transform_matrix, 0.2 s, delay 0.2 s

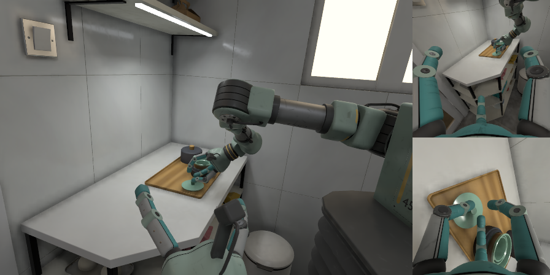R 507 -482 814, 77 -7 -63, 24 -89 39, 28, tips 0 -22 146, 19 11 147, -19 11 147. L 483 36 981, 26 -96 -7, -91 -27 30, 142, tips 0 82 147, 71 -41 147, -71 -41 147. Base. Camera 459 324 1202, 2 -96 -29, -100 -4 7
right matrix: 0.587 0.236 0.774 0.507 0.448 -0.891 -0.068 -0.482 0.674 0.387 -0.629 0.814; gripper: 0.028; thumb: 0.000 -0.022 0.146; index: 0.019 0.011 0.147; middle: -0.019 0.011 0.147
left matrix: 0.312 -0.913 0.264 0.483 0.016 -0.272 -0.962 0.036 0.950 0.304 -0.070 0.981; gripper: 0.142; thumb: 0.000 0.082 0.147; index: 0.071 -0.041 0.147; middle: -0.071 -0.041 0.147
base: 0.000 0.000 0.000

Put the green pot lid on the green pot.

right matrix: 0.587 0.236 0.774 0.512 0.449 -0.891 -0.069 -0.483 0.673 0.388 -0.629 0.793; gripper: 0.029; index: 0.020 0.011 0.147; middle: -0.020 0.011 0.147
left matrix: 0.311 -0.913 0.264 0.483 0.016 -0.272 -0.962 0.035 0.950 0.303 -0.070 0.981
